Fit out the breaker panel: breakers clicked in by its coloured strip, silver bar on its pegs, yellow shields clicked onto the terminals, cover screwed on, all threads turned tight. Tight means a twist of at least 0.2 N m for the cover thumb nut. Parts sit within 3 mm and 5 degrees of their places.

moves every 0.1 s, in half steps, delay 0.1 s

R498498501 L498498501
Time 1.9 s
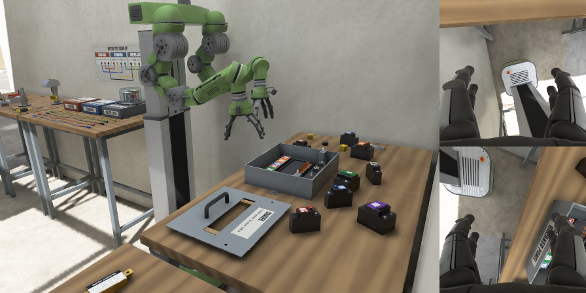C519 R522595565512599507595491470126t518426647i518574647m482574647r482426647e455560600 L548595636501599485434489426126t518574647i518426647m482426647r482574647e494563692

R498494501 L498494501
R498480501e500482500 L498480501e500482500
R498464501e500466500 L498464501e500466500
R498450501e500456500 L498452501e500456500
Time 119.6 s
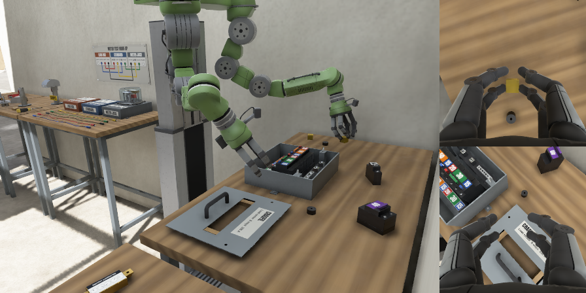C519 R525584458555582513522500403051t519466647i518534647m482534647r482466647e472542524 L633604579521593469417501445015t519516646i518485647m482481648r482518648e544553616

Lm500510497r500490497
L498496501502502499500m500511497
L495478496506512499500r500489496
L490458487511526498500m500512496
L480452475517542497500r500488496
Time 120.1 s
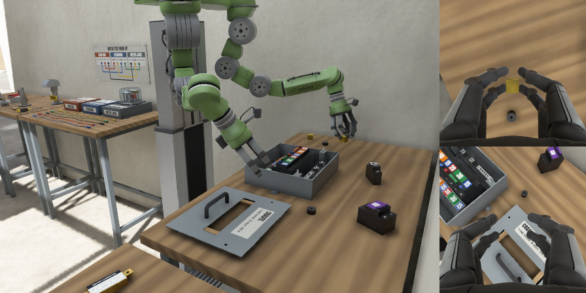C519 R525584458555582513522500403051t519466647i518534647m482534647r482466647e472542524 L632602579521593470414502448015t518516646i518485647m482482648r482518648e545552616

L469456463519552496500m500513496e511486484
L464464454521558497500m500513495r500487495e511488479
L463472452521562497500m500514495e514486476
L463480452519564500500r500486495e517486474
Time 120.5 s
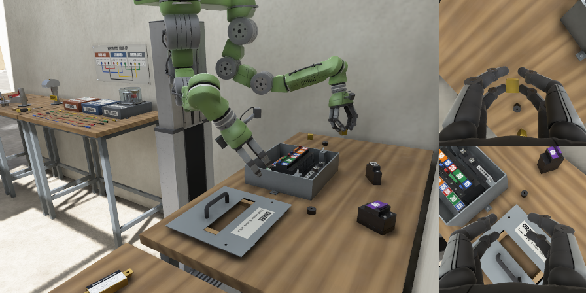C519 R525584458555582513522500403051t519466647i518534647m482534647r482466647e472542524 L626593571514596477402510483015t518516646i518485647m482482648r482518647e547549612

L463484452518564503500m500515495
L464486454515566502500m500515494r500485494
L466488458514566504500m500516494
L466490458513564506500r500484494
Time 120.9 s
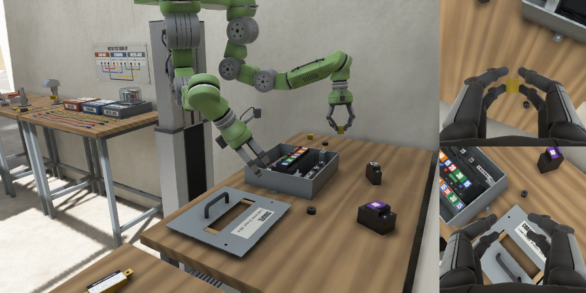C519 R525584458555582513522500403051t519466647i518534647m482534647r482466647e472542524 L618589561504599486406509533015t518516646i518485647m482482647r482518647e550546606

L466490458511564507500
L466492458510564508500m500517493
L467494457509564511500r500483494
L466496455507564512500m500518493r500483493
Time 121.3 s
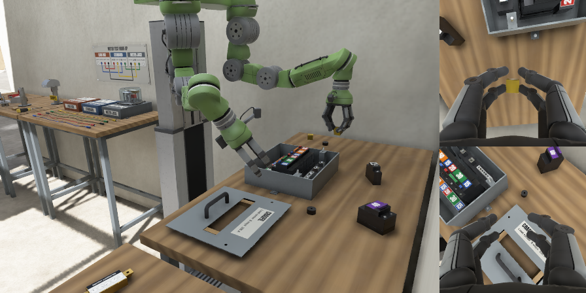C519 R525584458555582513522500403051t519466647i518534647m482534647r482466647e472542524 L611587551495600496433500574015t518516646i518485647m482482647r482518647e553542599

L465496456504564514500r500482493
L463496457502564515500m500518493
L463498457503564517500m500519492r500481492
L464500454501564518500
